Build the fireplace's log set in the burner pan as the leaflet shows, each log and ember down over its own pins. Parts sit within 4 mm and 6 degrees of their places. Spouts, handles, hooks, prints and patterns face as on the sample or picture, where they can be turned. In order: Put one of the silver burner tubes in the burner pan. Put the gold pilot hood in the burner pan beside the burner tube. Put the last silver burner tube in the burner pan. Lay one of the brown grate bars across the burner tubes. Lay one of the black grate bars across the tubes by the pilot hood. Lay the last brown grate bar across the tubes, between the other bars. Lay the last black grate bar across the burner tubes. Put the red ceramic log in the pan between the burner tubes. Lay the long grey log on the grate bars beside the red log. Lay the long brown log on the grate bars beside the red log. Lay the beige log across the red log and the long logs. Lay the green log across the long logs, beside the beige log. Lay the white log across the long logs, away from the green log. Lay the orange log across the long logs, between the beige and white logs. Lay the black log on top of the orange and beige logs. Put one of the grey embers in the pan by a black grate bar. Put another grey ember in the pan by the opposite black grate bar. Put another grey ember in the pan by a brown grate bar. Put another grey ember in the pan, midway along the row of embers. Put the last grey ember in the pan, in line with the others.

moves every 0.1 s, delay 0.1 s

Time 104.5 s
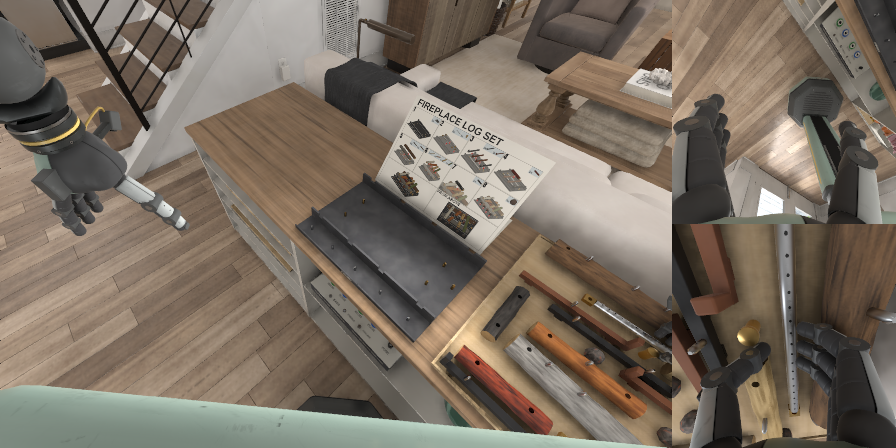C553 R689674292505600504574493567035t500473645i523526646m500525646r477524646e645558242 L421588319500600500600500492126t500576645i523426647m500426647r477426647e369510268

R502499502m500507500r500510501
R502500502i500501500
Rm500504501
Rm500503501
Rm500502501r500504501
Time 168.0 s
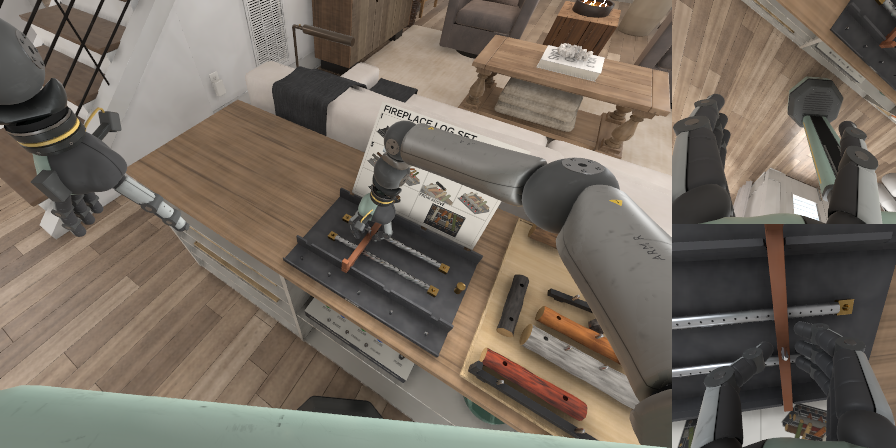C553 R524662367488599500416490554025t500478645i523520647m500521646r477521647e578568314 L422588319500600500600500492126t500576645i523426647m500426647r477426647e370511267

R518473492500494500500e518476500
R528480489499491499500e523476495
R538488486500487499500e530480492
R546497482500484499500
R551502480500483499500
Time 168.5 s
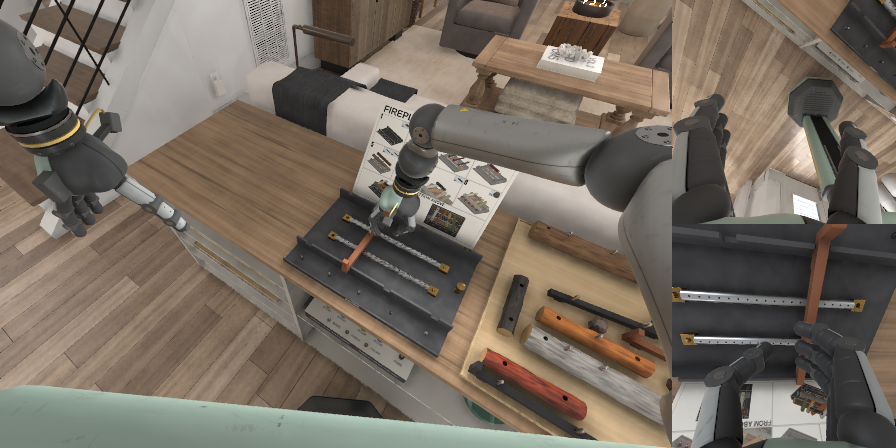C553 R540655361490599498407492537025t500478645i523520647m500521646r477521647e594557310 L422588319500600500600500492126t500576645i523426647m500426647r477426647e370511267

R553505480500483499500
R552505481500482499500
R553505480500482499500
R553505480501482499500e531493480
R553505480501482499500
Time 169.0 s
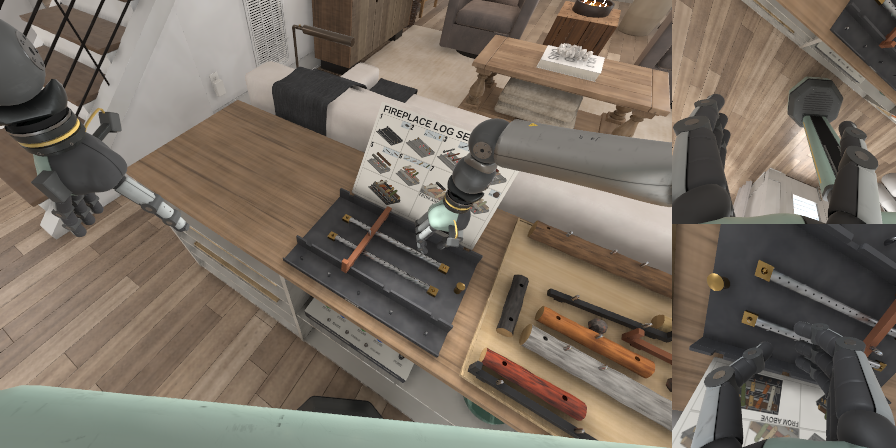C553 R568658350493600496400493505025t500478645i523520647m500521646r477521647e613555299 L421588319500600500600500492126t500576645i523426647m500426647r477426647e369511267

R553504480501482499500
R553504479501482498500
R552503480501482498500
R552503481501482499500
R552503480501482499500
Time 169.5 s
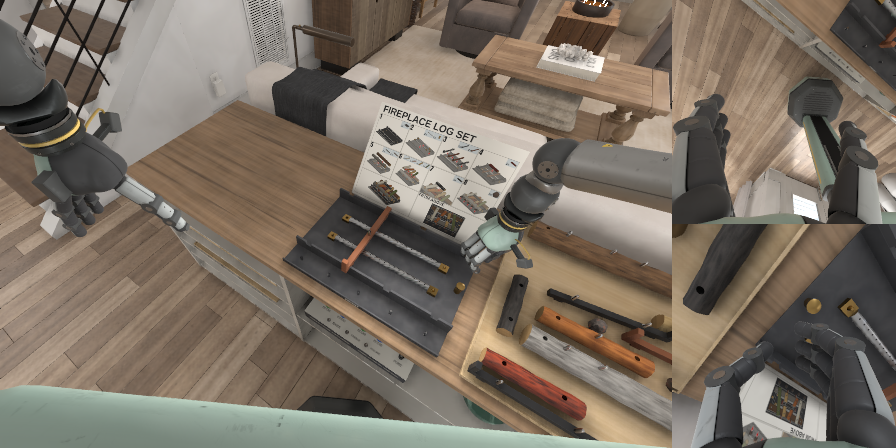C553 R597660340496600496404495471025t500478645i523520647m500521646r477521647e628552284 L421588319500600500600500492126t500576645i523426647m500426647r477426647e369511267

R553502480501482499500
R553501480501481499500
R552500481501482499500
R552501480501482499500
R553500480501481499500
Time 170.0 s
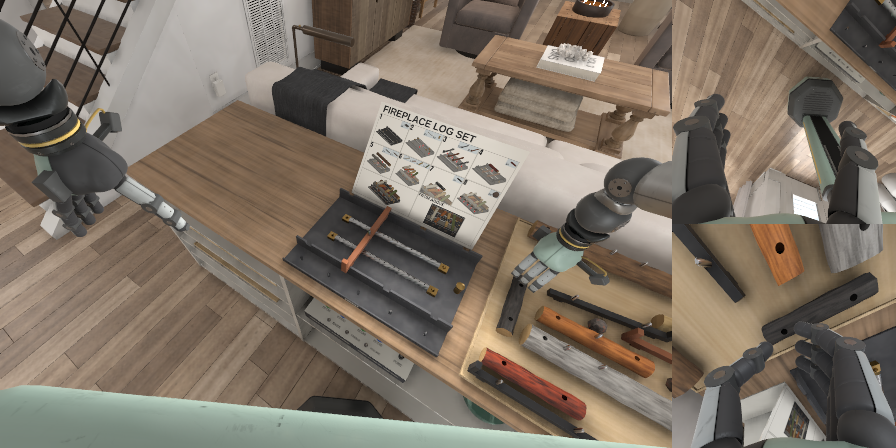C553 R629662329498600497422497438025t500478645i523520647m500521646r477521647e637552269 L421588319500600500600500492126t500576645i523426647m500426647r477426647e369511267

R552500480501482499500
R552500479502482499500
R550501480502482499500
R547501482501483499500
R541502485501485499500
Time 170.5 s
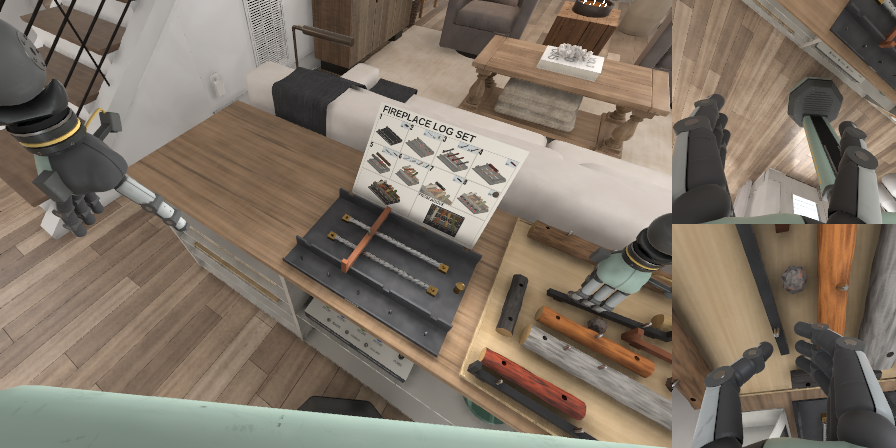C553 R656662319500600499446499416025t500478645i523520647m500521646r477521647e642552257 L421588319500600500600500492126t500576645i523426647m500426647r477426647e369511268

R532502488501489500500
R521502491501492500500
R512502494500495499500
R505502497500498499500
hold
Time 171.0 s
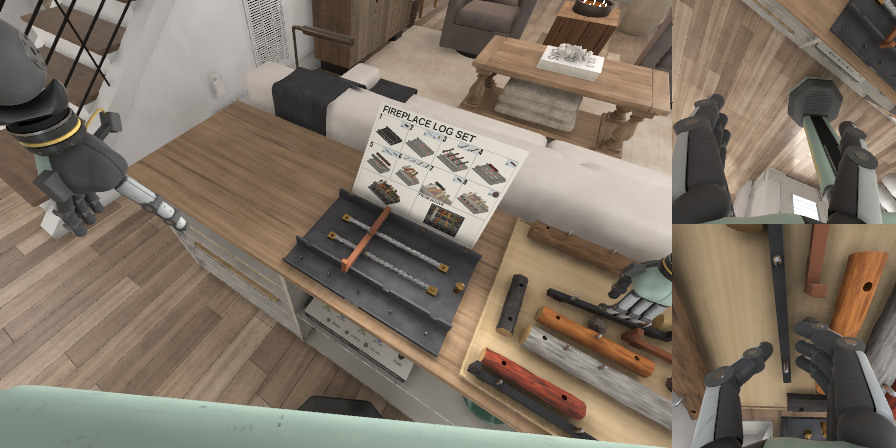C553 R665664316500600499455499410025t500478645i523520647m500521646r477521647e642553256 L421588319500600500600500492126t500576645i523426647m500426647r477426647e369511268

R500499499
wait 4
R497499499
hold
hold
hold
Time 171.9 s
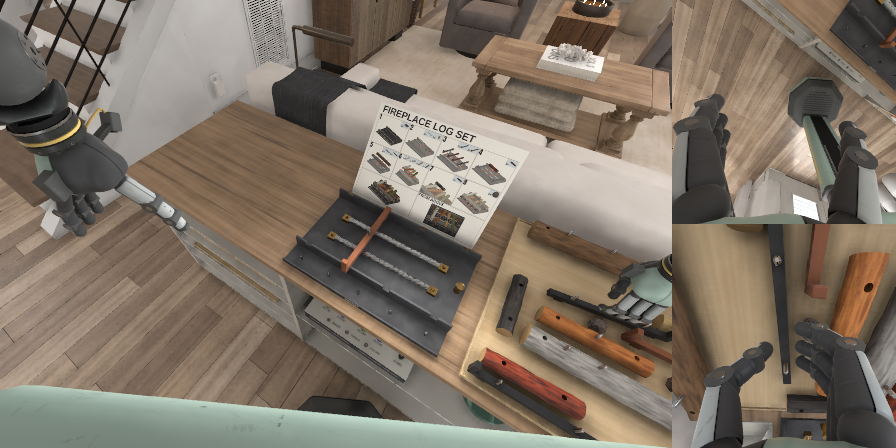C553 R664664316500600499455500411025t500478645i523520647m500521646r477521647e642553256 L421588319500600500600500492126t500576645i523426647m500426647r477426647e369511268

R499503500t500501500i500498500r500499500
R499509500t500505499i500497499m500498500r500498500
R500513500t500502500i500498499m500499500e498510507
R500515500m500498500e497511506
R499514500e497509506
R499511500e498509506
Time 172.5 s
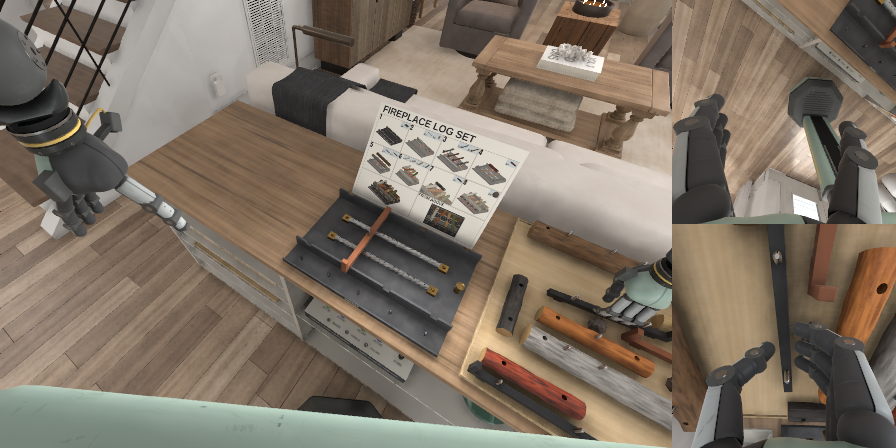C553 R664671316500600499455499411021t500480645i523518646m500519646r477519647e641557258 L421588319500600500600500492126t500576645i523426647m500426647r477426647e369511268

R499510499500501500500e497506506
R500509499
R499507500
R499504499
hold
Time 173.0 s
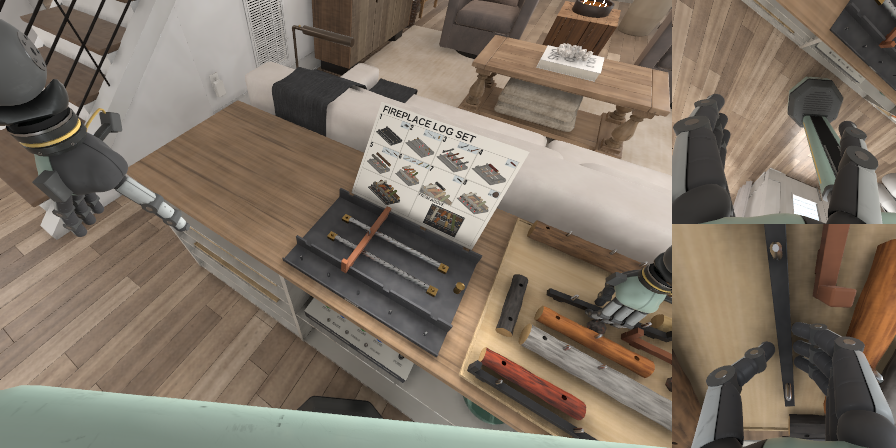C553 R664676316500600499455499411020t500480645i523518646m500518646r477519647e640560260 L421588319500600500600500492126t500576645i523426647m500426647r477426647e369511268

hold
hold
hold
Rt500502500i500499500m500499500r500498500
Rt500505500i500496500m500496500r500495500
Rt500505500r500495500
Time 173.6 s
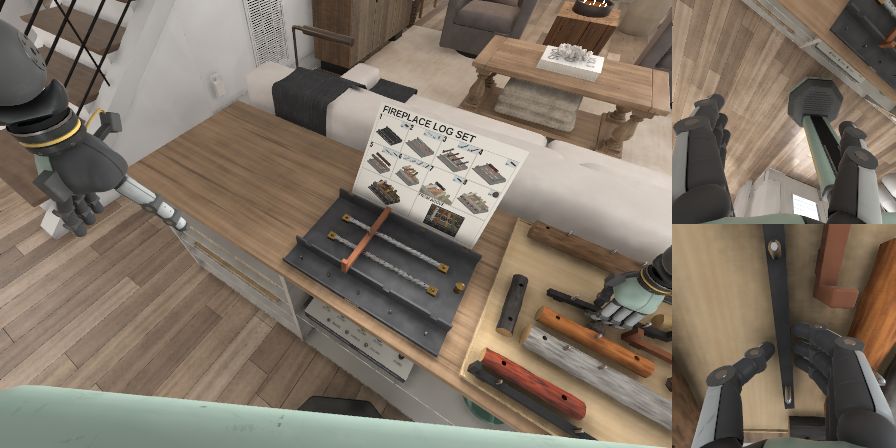C553 R664676316500600499455499411019t500481645i523518646m500518646r477518647e640560260 L421588319500600500600500492126t500576645i523426647m500426647r477426647e369511268

Rt500505500i500496500m500496500r500495500
Rt500505500i500501500m500501500r500499500
Rt500511495i500495498m500495498r500494497
Rt500521489i500489496m500488496r500488495
Rt500529482i500483493m500483493r500482492
Rt500527483
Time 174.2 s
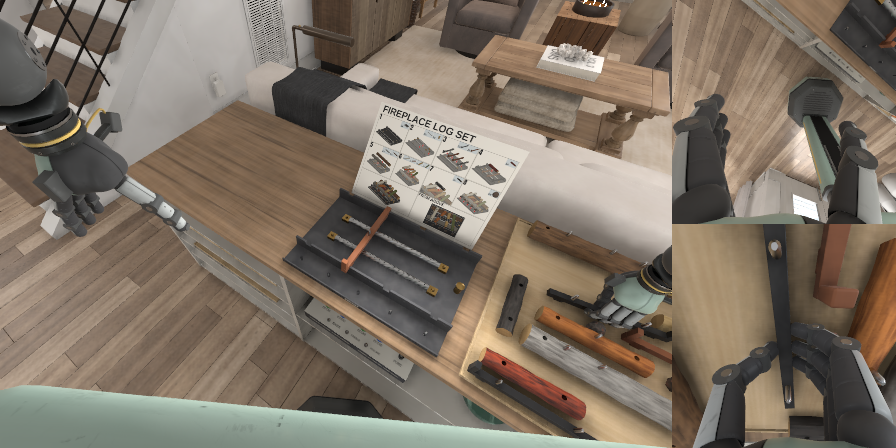C553 R664676316500600499455499411011t500487644i523515646m500515646r477515647e640560260 L421588319500600500600500492126t500576645i523426647m500426647r477426647e369511268

Rt500527484i500483493m500483493r500482492
hold
hold
R499495499
R499489499
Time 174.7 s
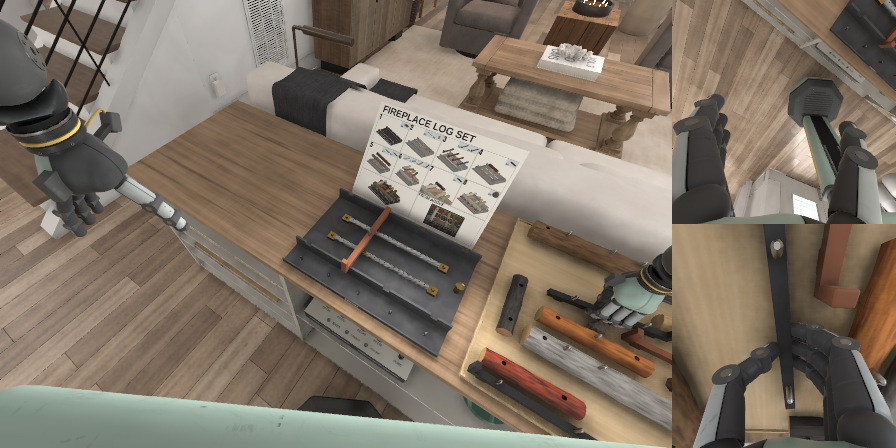C553 R664676316500600499455499411010t500487644i523515646m500515646r477515646e640560260 L421588319500600500600500492126t500576645i523426647m500426647r477426647e369511268

R499480499
R499471499
R494462500500502500500
R488459502500506500500
R479464505499511500500
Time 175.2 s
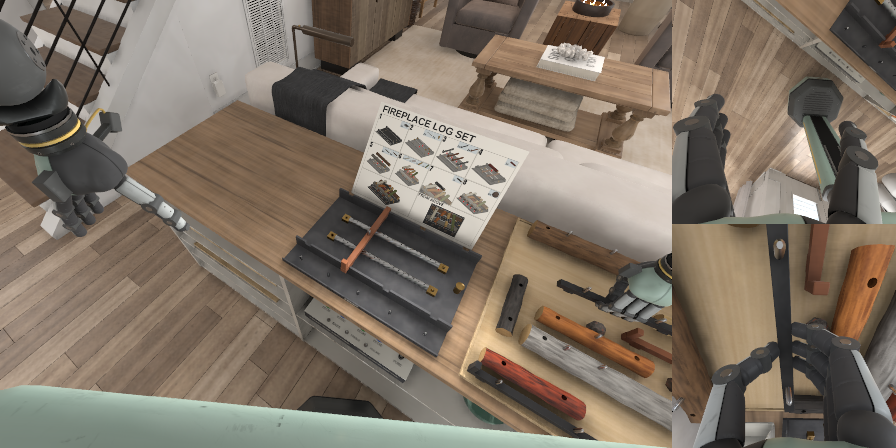C553 R661659317499600500449499414010t500487644i523515646m500515646r477514646e642554254 L421588319500600500600500492126t500576645i523426647m500426647r477426647e369511268

R469472507499517500500
R459480510499522500500
R452486511498526501500
R448490512498528501500
R448493512499529501500e496497516
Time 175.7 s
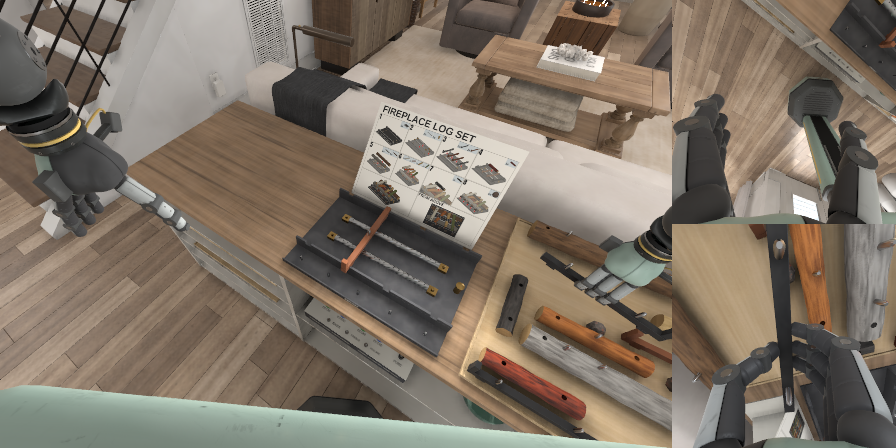C553 R638652323498600498417497444010t500487644i523515646m500515646r477514646e642552255 L421588319500600500600500492126t500576645i523426647m500426647r477426647e369511268

R447494512499530502500
R448494512499530502500
R449497511499529502500
R449500511499529502500
R448504511499530502500
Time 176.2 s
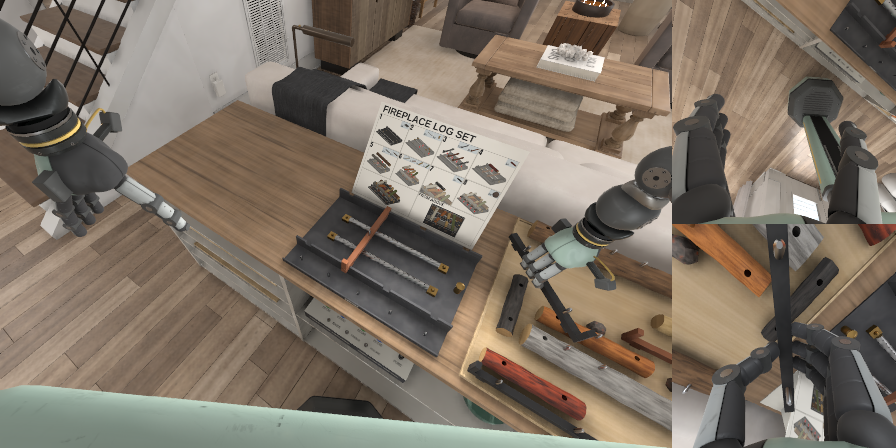C553 R610652330494600500400494497010t500487644i523515646m500515646r477514646e639553264 L421588319500600500600500492126t500576645i523426647m500426647r477426647e369511267

R448507512500530502500e487505529
R449509512500529501500t500526485i500482492m500482492r500483493e484506530
R451510511500528501500e483509529
R456513509500525502500e483512526
R463514507500521502500e484514522
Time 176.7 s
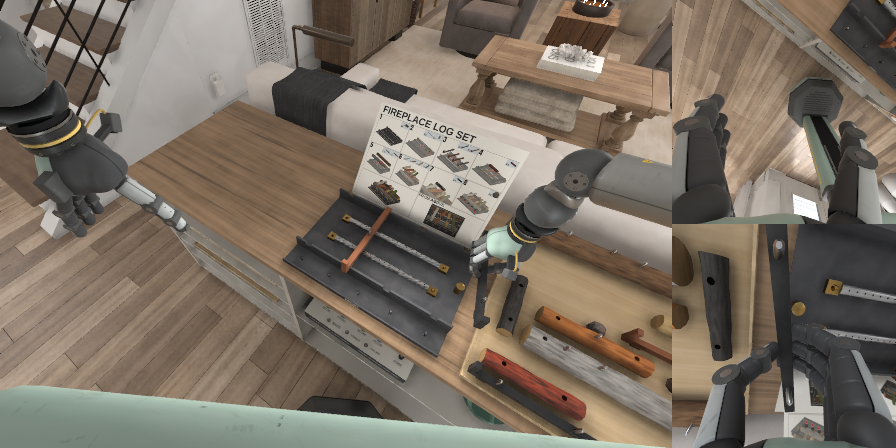C553 R586658335494600503409493542010t500487644i523515646m500515646r477514646e631558279 L421588319500600500600500492126t500576645i523426647m500426647r477426647e369511267

R475512505500515501500e488511515
R484512502500509501500e490509512
R493508501501504501500e494505507
R498505499
hold
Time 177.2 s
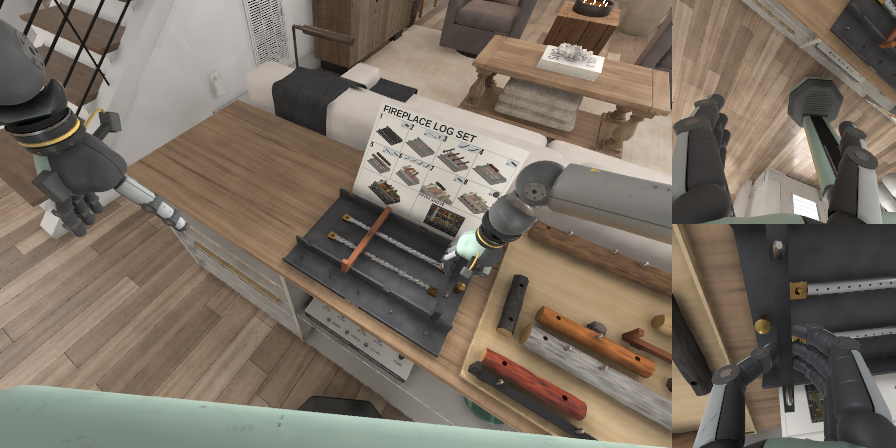C553 R578665337493600505417492556010t500487644i523515646m500515646r477514646e627562283 L421588319500600500600500492126t500576645i523426647m500426647r477426647e369511267

R501499499
hold
hold
R500498499498500500500
R500499499497500500500
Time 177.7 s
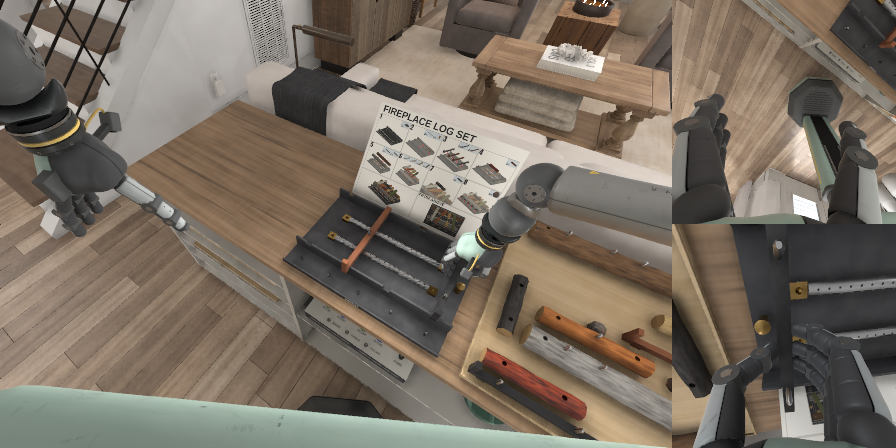C553 R578665337493600504417492556010t500487644i523515646m500515646r477514646e627562284 L421588319500600500600500492126t500576645i523426647m500426647r477426647e369511267

R500501499496500500500
R500503499495499499500
R500504500
R500505499
R500506498499500500500t500525486i500481491
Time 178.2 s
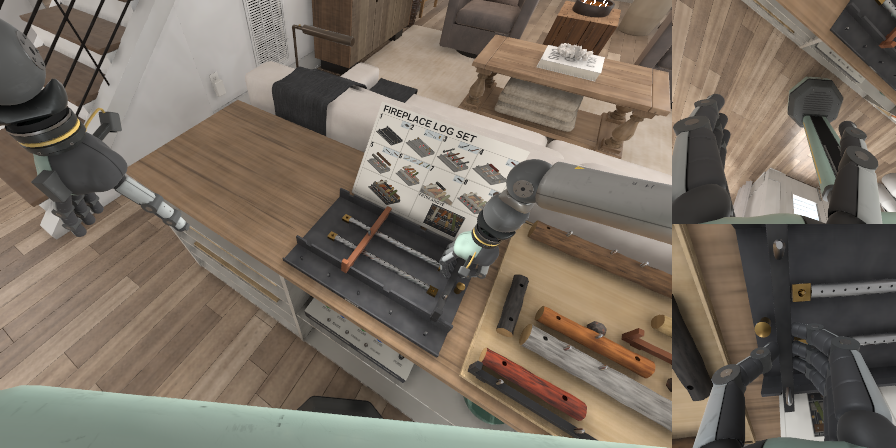C553 R578668337494600498417496555010t500487644i523515646m500515646r477514646e624563287 L421588319500600500600500492126t500576645i523426647m500426647r477426647e369511267

R500507499
R500505500
R500502499
R500499499
hold
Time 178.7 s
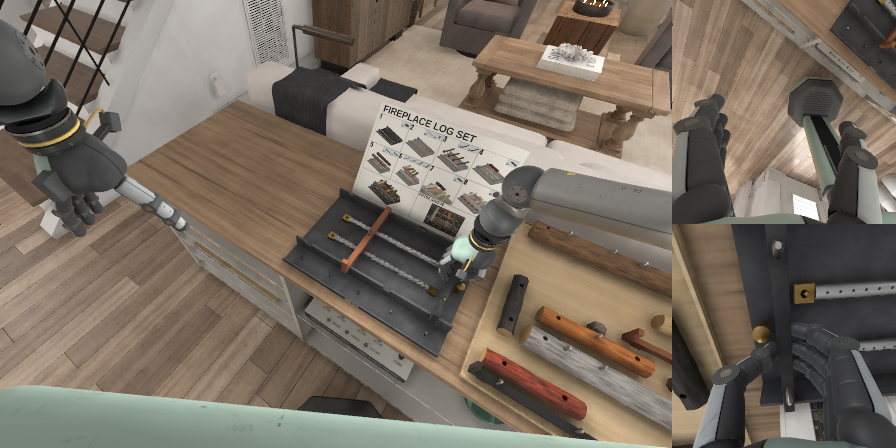C553 R578671337494600498417496555010t500487644i523515646m500514646r477514646e623565288 L421588319500600500600500492126t500576645i523426647m500426647r477426647e369511267

R500498499
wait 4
R501498498
hold
hold
hold
R500499499500500500500t500513494i500490496m500491496r500491497
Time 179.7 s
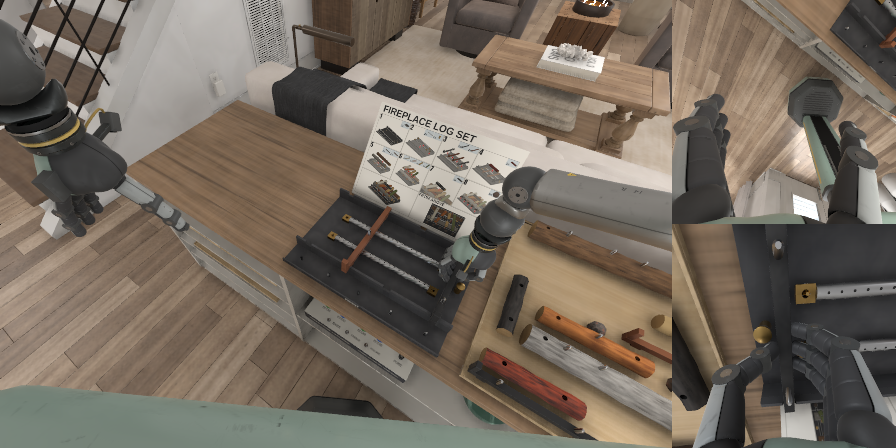C553 R578671337494600498417496555010t500487644i523515646m500514646r477514646e623565287 L421588319500600500600500492126t500576645i523426647m500426647r477426647e369511267

Rt500501500i500499500m500499500r500499500
Rt500499500i500501500m500501500r500501500
Ri500501500m500501500
Ri500501500m500501500r500501500
Rt500500499i500501500m500501500r500501500
Rt500496500i500505500m500505500r500505500
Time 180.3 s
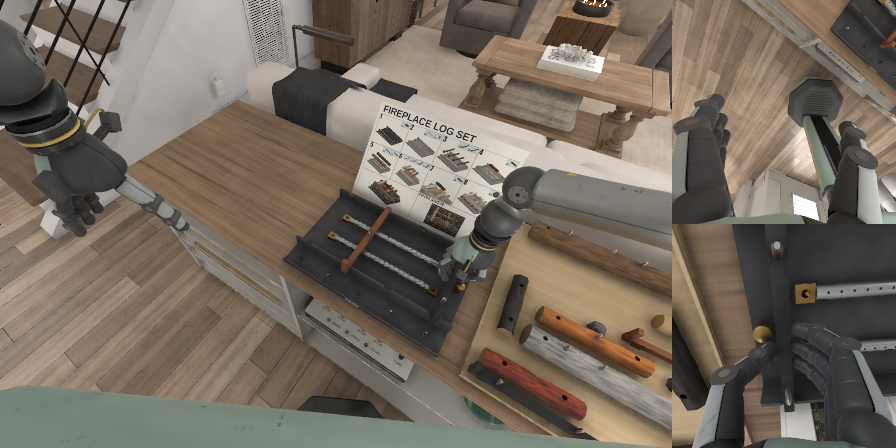C553 R578671337494600498417496555015t500484644i523517647m500517647r477516647e623565288 L421588319500600500600500492126t500576645i523426647m500426647r477426647e369511267

Rt500493500r500505500
Rt500492500i500503500m500503500r500503500
Rt500492501
R500498498t500493501
R500494498
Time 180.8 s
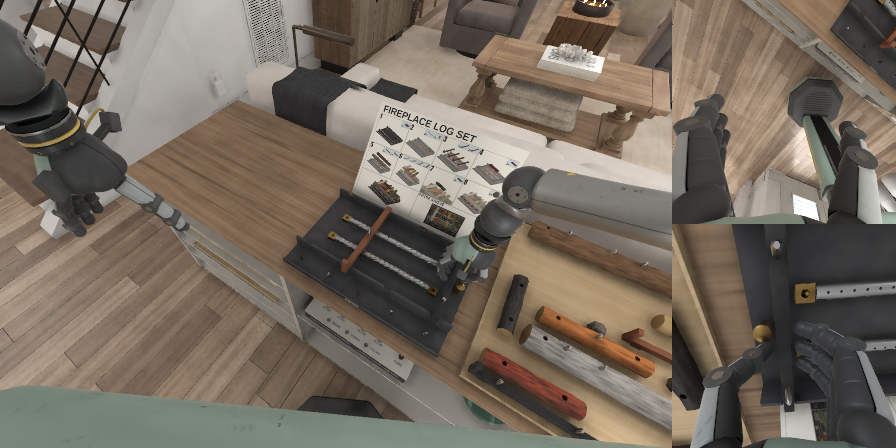C553 R578671337494600498417496555027t500476645i523521647m500521647r477520647e623565288 L421588319500600500600500492126t500576645i523426647m500426647r477426647e369511267

R502489498500501500500
R505485498500502500500t500501500
R511482495500505500500t500503500
R520481490500509499500
R529484486500513499500
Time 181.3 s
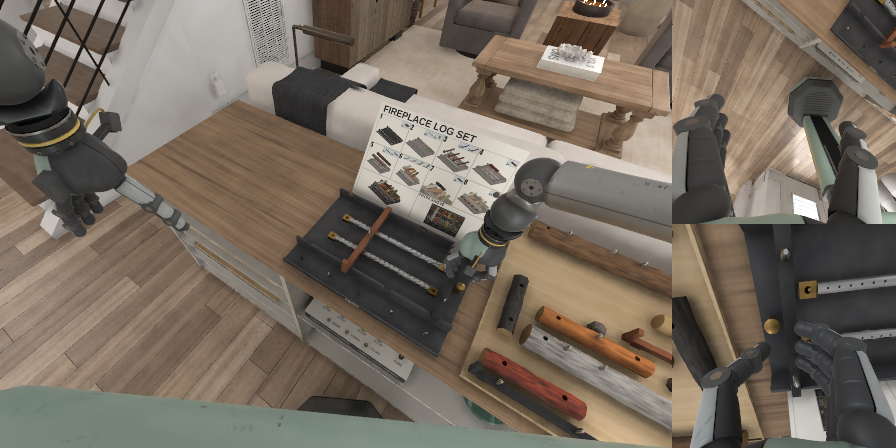C553 R583663335495600498421497562027t500476645i523521647m500521647r477520647e628561283 L422588319500600500600500492126t500576645i523426647m500426647r477426647e369511267

R538488482500517500500
R545492478500521500500t500501500e522493466
R549496477500522499500e520492465
R550498477500523499500
R550498476500523499500
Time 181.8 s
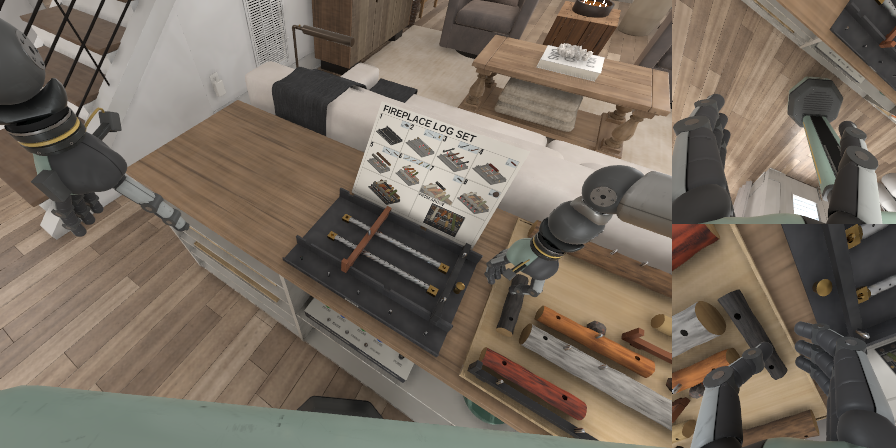C553 R607659325496600500450498587025t500478645i523521647m500521647r477520647e639557264 L421588319500600500600500492126t500576645i523426647m500426647r477426647e369511267

R551497475500523499500
R551497476500523499500
R551497476499523499500
R550498476499523499500
R551498476499523499500
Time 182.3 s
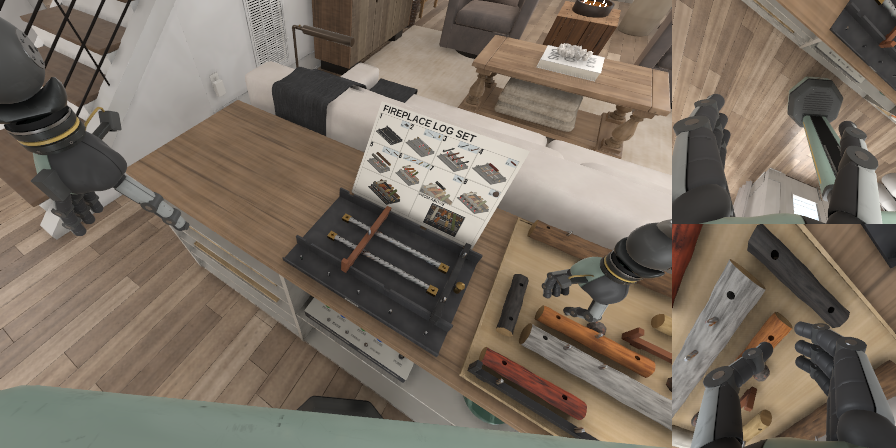C553 R635658312498600501492499600025t500478645i523521647m500521647r477520647e645556244 L421588319500600500600500492126t500576645i523426647m500426647r477426647e369511268

R550497476499523499500
R550498476499523499500
R551499475499522499500
R551499476500520499500
R550499476500518499500
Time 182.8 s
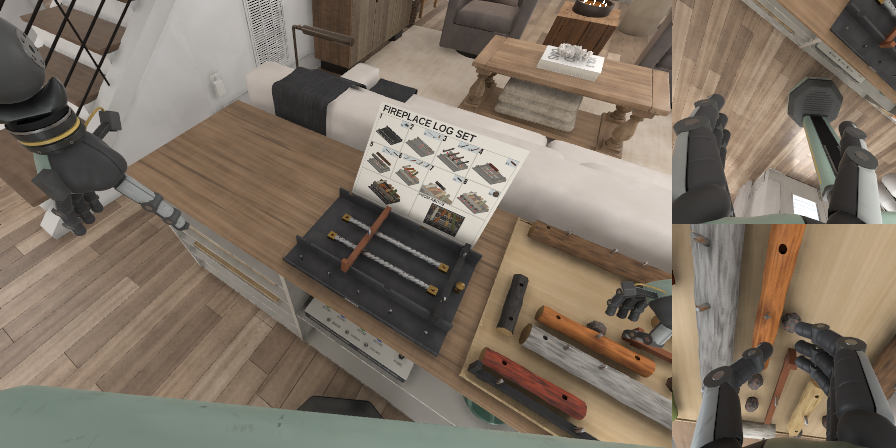C553 R666658298499600500536500593025t500478645i523521647m500521647r477520647e646555234 L421587319500600500600500492126t500576645i523426647m500426647r477426647e369511268

R549501476499514499500
R550502477499511499500
R547504478500509499500
R541507481500507499500
R533509483500506499500
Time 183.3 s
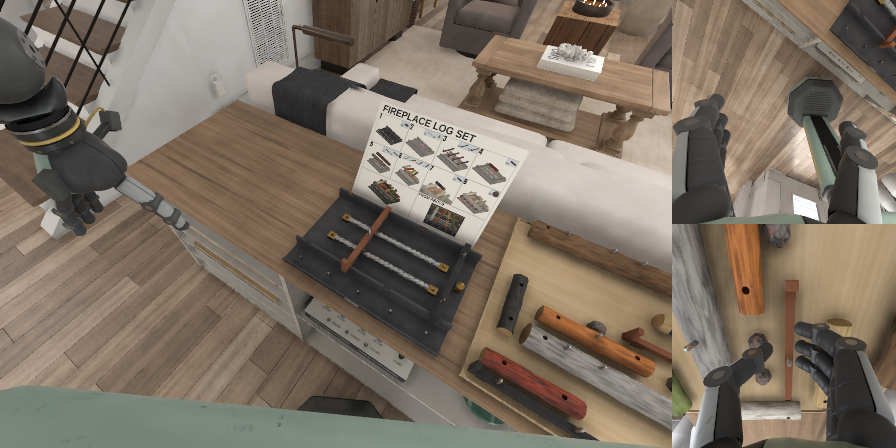C553 R691661286499600499553501585025t500478645i523521647m500521647r477520647e645557237 L421587319500600500600500492126t500576645i523426647m500426647r477426647e369511268

R524508488500504500500e498504517
R516507491500502499500
R509504496500501499500
R503503497
hold
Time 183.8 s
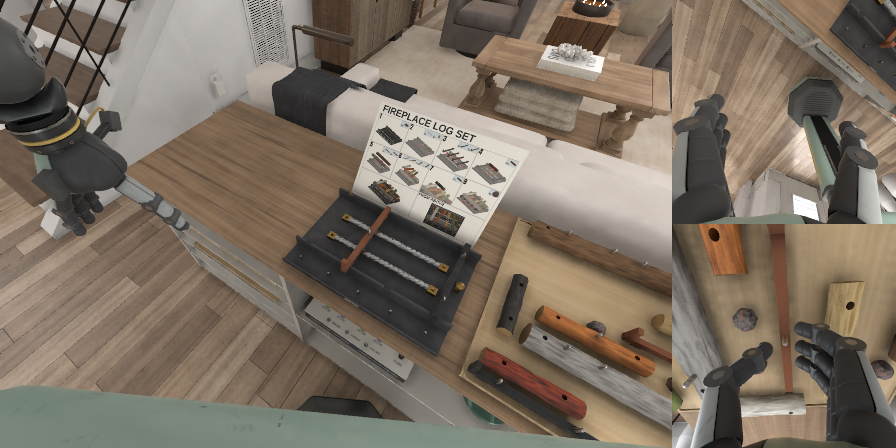C553 R697664283499600499556501583025t500478645i523521647m500521647r477520647e645559243 L421588319500600500600500492126t500576645i523426647m500426647r477426647e369511268

hold
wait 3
R498499500
hold
hold
R499498499
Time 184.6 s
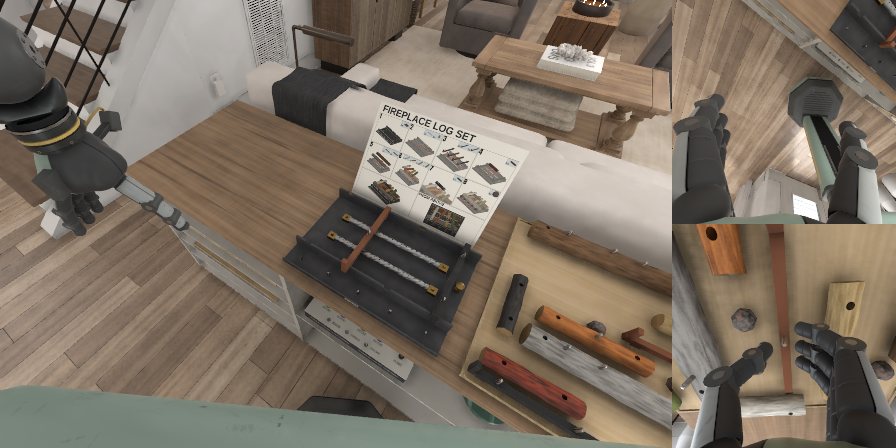C553 R697664283500600499556501583025t500478645i523521647m500521647r477520647e645559243 L421588319500600500600500492126t500576645i523426647m500426647r477426647e369511268

hold
R499499499t500501500i500498500m500498500r500498500
R498503499t500502500m500499500r500499500
R498508499t500506498i500496499m500497499r500497499
R498514499t500501500i500499500m500499500r500499500
R499519499501501499500
R499519499
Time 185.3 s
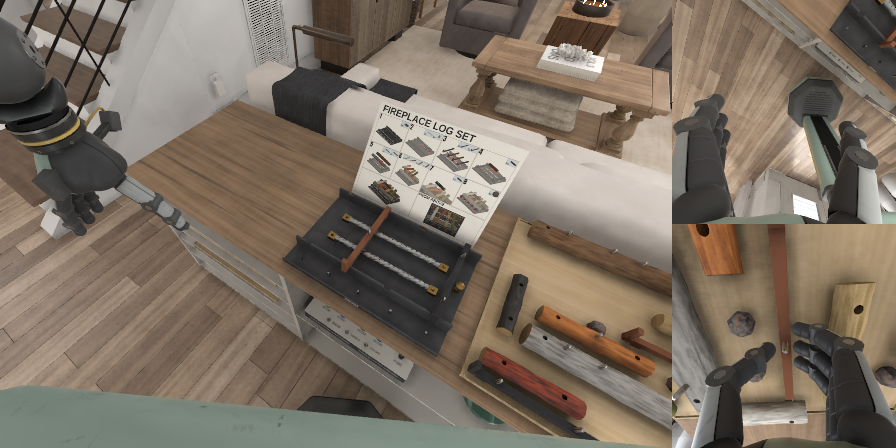C553 R697672283500600499556500583021t500480644i523518647m500519646r477518646e644561244 L421588319500600500600500492126t500576645i523426647m500426647r477426647e369511268

R499517499
R499511500
R499505499
R499501499
hold
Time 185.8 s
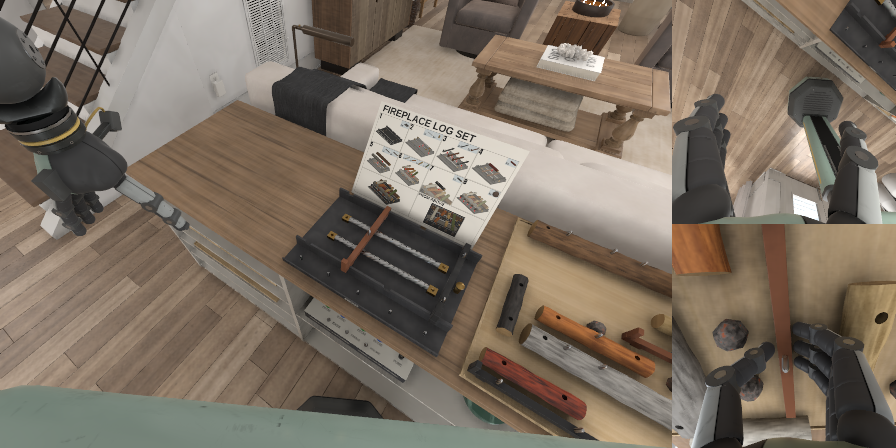C553 R697677283500600500556500583021t500480645i523519647m500519647r477518646e643564246 L421588319500600500600500492126t500576645i523426647m500426647r477426647e369511268

hold
Rt500501500i500498500m500498500r500499500
Rt500504500i500495500m500495500r500495500
Ri500495500
Rt500504500i500495500m500495500r500495500
Rt500504501i500494500m500495500r500499500
Rt500504499i500497499m500498499r500497499
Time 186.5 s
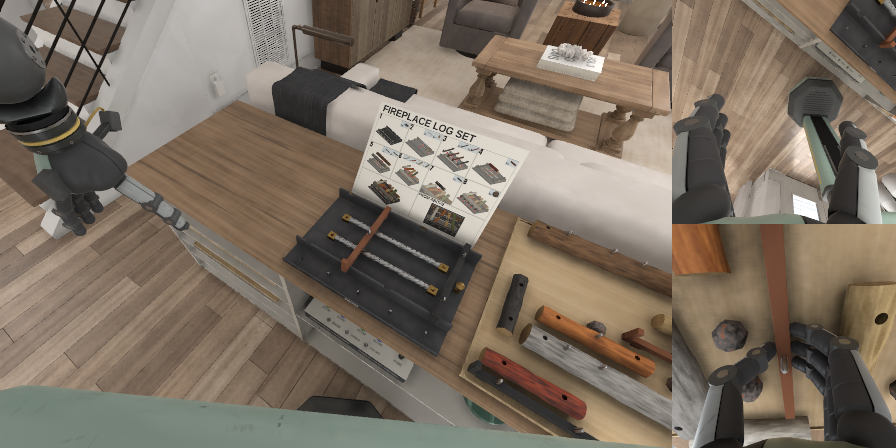C553 R697677283500600500556500583014t500483645i523514647m500514647r477514647e643564246 L421588319500600500600500492126t500576645i523426647m500426647r477426647e369511268

Rt500516493i500492496m500492497r500492497
Rt500526485i500486493m500487494r500486494
Rt500529483i500484493m500484493r500484493
Ri500483493m500484493r500484493
hold
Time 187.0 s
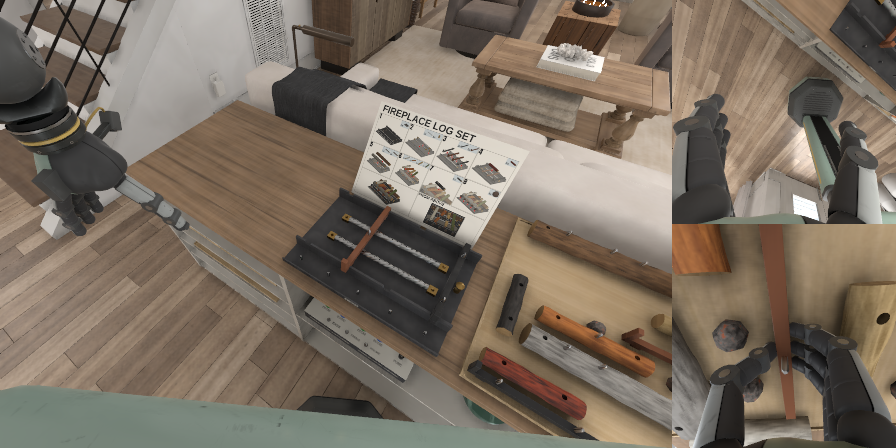C553 R697677283500600500556500583010t500486644i523513646m500513646r477513646e643564246 L421588319500600500600500492126t500576645i523426647m500426647r477426647e369511268

Rr500483493
hold
R499497500
R499494500
R499488499
R497479499
R493471501500499500500
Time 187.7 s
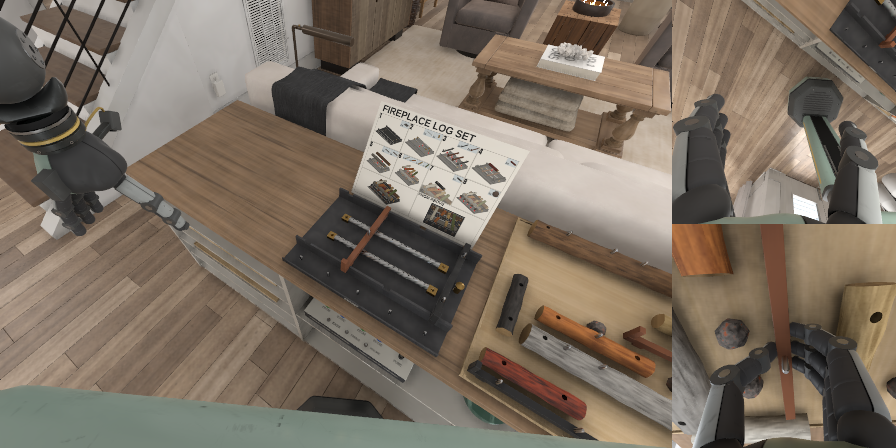C553 R696673283501600500556500583010t500486644i523513647m500513646r477513646e644562244 L421587319500600500600500492126t500576645i523426647m500426647r477426647e368511267

R483467506
R474467511500498500500
R463473516
R455480519500498501500
R451485521500497501500
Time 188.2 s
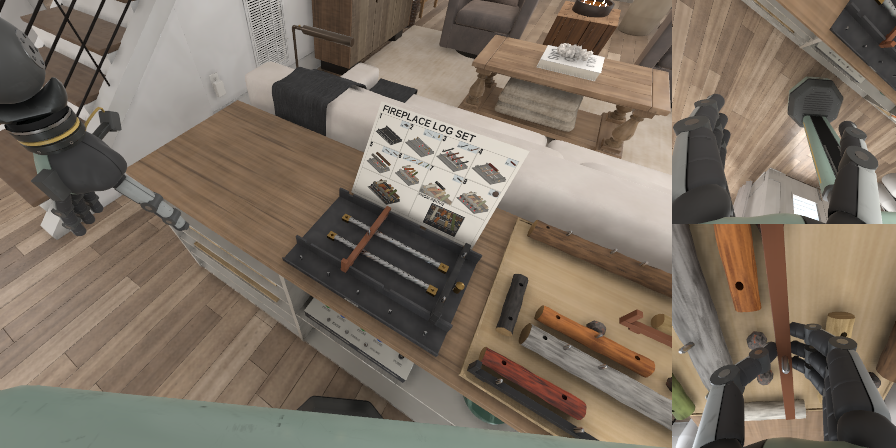C553 R681659290500600499553500584010t500486644i523513647m500513646r477513646e645555234 L421588319500600500600500492126t500576645i523426647m500426647r477426647e369511268

R449487523500497500500
R448489523500497500500
R449490522500497501500
R448493522501497501500
R448495522501497500500
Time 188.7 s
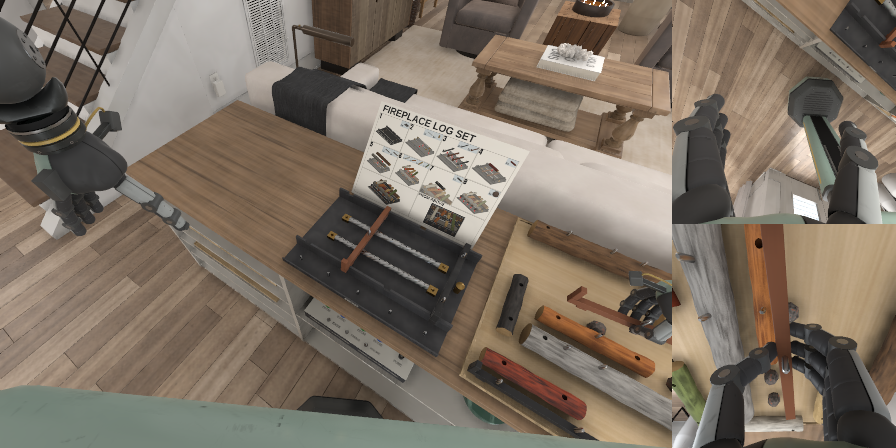C553 R654655303500600500548500587010t500486644i523513647m500513646r477513646e645555235 L421588319500600500600500492126t500576645i523426647m500426647r477426647e369511268

R448496522500497500500e499500523
R447496523500496501500e497500529
R448496523500495501500e495502531
R447497522500492501500e494502533
R448497522500487500500
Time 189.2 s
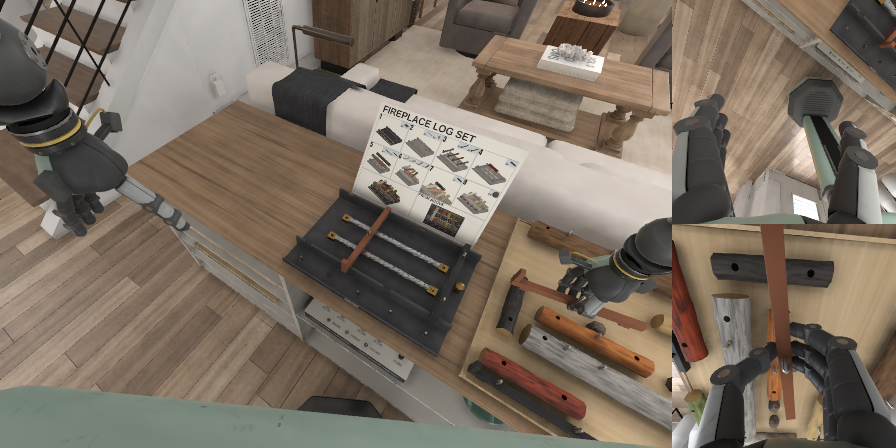C553 R623654317500600500538500593010t500486644i523513647m500513646r477513646e644555250 L421588319500600500600500492126t500576645i523426647m500426647r477426647e369511268

R449496522501483500500
R448497522501478501500
R449497522500475501500
R448496522500473500500
R447496523501472500500e477500543
